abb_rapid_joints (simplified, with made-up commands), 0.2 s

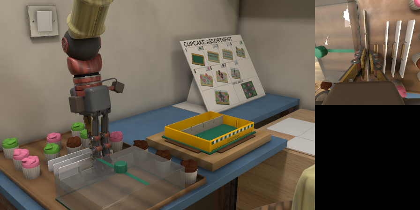R joints 38 40 25 73 -3 51 -102, 524 -401 40, -15 7 -99, 90 -41 -16, 10. Torso joints 278. Camera 125 243 393, 35 -89 -28, -93 -36 0
MoveAbsJ [38.1,40.4,24.7,72.6,-2.9,51.1,-101.6], v10, fine, tool0;
g_MoveTo 10.0;
Set_torso [278.0];

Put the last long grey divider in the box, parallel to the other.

MoveAbsJ [38.4,38.9,25.6,74.2,-2.4,48.2,-102.2], v40, fine, tool0;
g_MoveTo 0.0;
